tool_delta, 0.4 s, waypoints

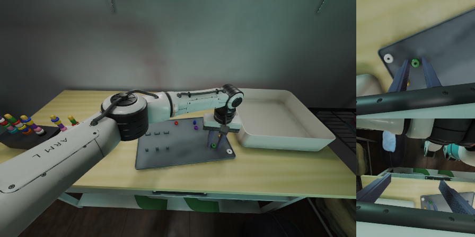R 292 149 18, 0 100 0, -99 0 11, 128. L 160 486 333, 0 100 0, -99 0 12, 33. Base. Camera 504, 0 70 72, 100 0 0

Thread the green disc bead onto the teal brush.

R500500500 L500500496500500500467 B500500500
